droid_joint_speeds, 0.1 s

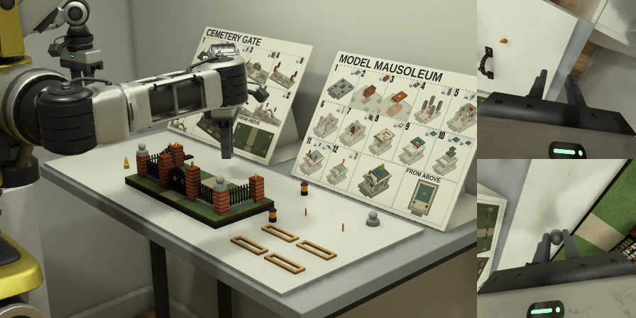R joints 91 3 -95 60 -87 86 -78, 526 7 71, 0 0 -100, -72 -70 0, 24. L joints 109 78 -99 109 97 -99 -141, 380 380 151, 0 0 -100, -14 99 0, 36. Torso joints 398. Base. Camera -445 -1271 618, 58 74 -33, 78 -63 -3

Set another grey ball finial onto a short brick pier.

[0.13, -0.13, 0.09, 0.06, 0.05, 0.12, -0.76, 1.00, 0.00, 0.00, 0.00, 0.00, 0.00, 0.00, 0.00, 0.67, 0.000, 0.000, 0.000, 0.00]
